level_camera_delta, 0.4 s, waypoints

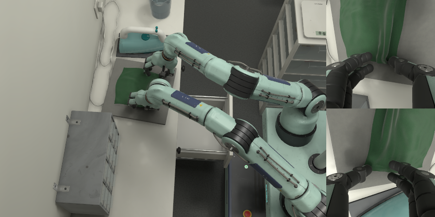R -62 1576 891, -33 94 6, -92 -34 19, 36, tips 0 -31 177, 15 28 178, -15 28 178. L -126 1575 725, -32 92 24, 92 36 -16, 35, tips 0 30 177, 15 -28 178, -15 -28 178. Camera 2443, -2 91 41, 100 2 0

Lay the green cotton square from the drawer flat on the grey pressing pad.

R503504499500500499509t500491502i500500500m500500500 L502503500500500500499t500501500i500500500m500500500
